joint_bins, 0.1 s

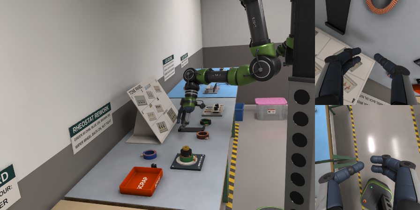R joints 65 -9 117 47 -84 78, 341 -558 230, 31 -40 -86, -85 -52 -7, 13, tips 0 -16 130, 12 14 131, -12 14 130. L joints 14 -19 106 -30 -95 -38, 349 352 85, 36 15 -92, -82 53 -23, 30, tips 0 24 145, 12 -23 146, -12 -23 146. Torso joints 835. Base. Camera -645 1242 572, 77 -58 -28, -62 -78 -9

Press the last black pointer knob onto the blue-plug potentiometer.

128 128 128 128 128 128 26 128 128 128 128 128 128 128 128 128 147 133 123 129 128 120 61 128 128 128 128 128 128 128 128 128 128 128 128 128
